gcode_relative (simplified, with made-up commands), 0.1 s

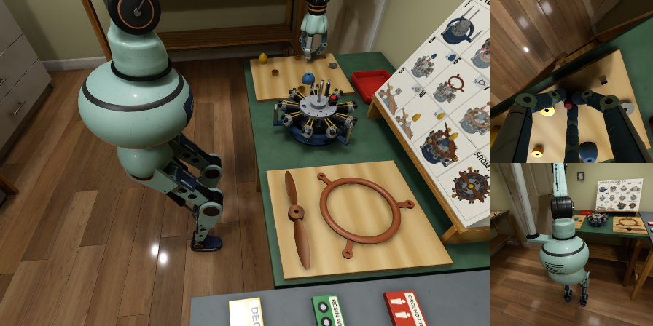R 503 211 829, -1 -1 -100, 49 -87 0, 14, tips 0 -19 145, 8 5 142, -14 10 145. Base. Camera 194 -765 1342, 3 67 -74, 100 -8 -4

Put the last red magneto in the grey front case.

G91 G1 X-0.8 Y-1.9 Z8.3 A0.0 B0.1 C1.5 S0.0
M100 (thumb) 0.0 -1.7 0.7
M100 (index) 2.0 0.8 2.9
M100 (middle) -2.9 1.0 1.9
